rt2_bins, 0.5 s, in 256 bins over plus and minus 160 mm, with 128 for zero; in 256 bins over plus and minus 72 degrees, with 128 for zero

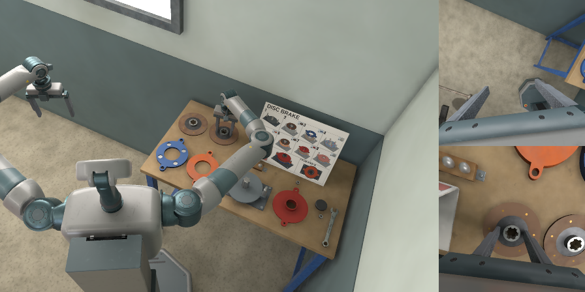R 684 -462 21, 0 0 -100, 35 94 0, 66. L 595 324 269, 0 0 -100, 0 -100 0, 128. Base. Camera -464 -218 1442, 59 -12 -80, -8 -99 8

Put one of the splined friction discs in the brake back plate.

0 128 128 128 128 128 128 195 128 128 128 128 128 128 0 128 128 128
